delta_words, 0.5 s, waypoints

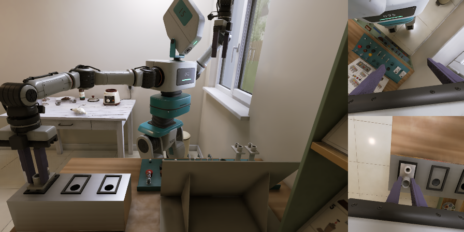R -396 379 452, 0 100 -1, 100 0 5, 25. L 246 -7 1023, 0 100 0, 59 0 81, 128. Base. Camera 539, 2 33 94, 100 -5 0

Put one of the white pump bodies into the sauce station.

R down 11 close 25 B500500500
